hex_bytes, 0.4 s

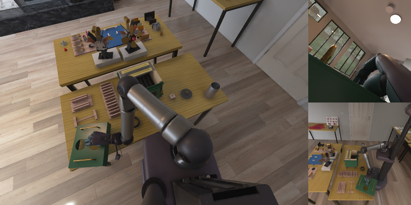R -391 798 143, -84 54 -5, -54 -84 -3, 0, tips 15 33 125, 22 47 122, 6 48 121, -10 40 57, -21 41 52. Base. Camera 880, 0 88 47, 100 0 0

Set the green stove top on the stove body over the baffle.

688AD74B08027C582AFFF8008008008008008007FE80E80D7FC8167F27FC80D7F4800800800
